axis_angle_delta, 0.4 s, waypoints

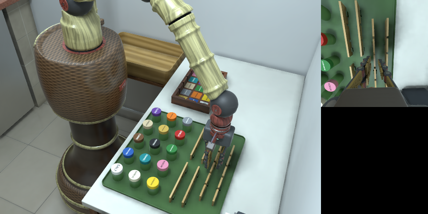R 689 -269 800, 0 0 -100, 100 -6 0, 24. Camera 763 -1011 1702, -26 70 -66, 94 35 0

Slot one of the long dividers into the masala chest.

position: 0.0 0.0 -1.8; rotation: -0.86 -0.51 -0.02 0.4; gripper: 0.0
